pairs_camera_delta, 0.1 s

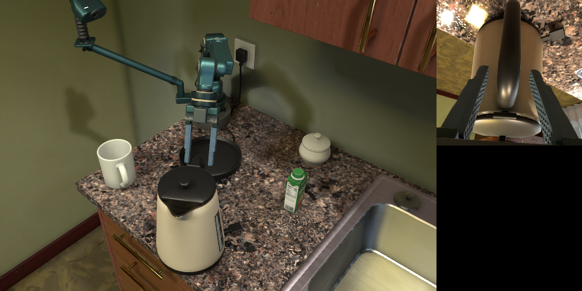R -49 35 1030, -9 98 18, 98 12 -15, 50. Camera 1898, 0 -78 -63

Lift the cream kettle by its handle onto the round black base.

position x=-5 y=+48 z=+6 rotation rx=-0.2 ry=+0.0 rz=-0.3
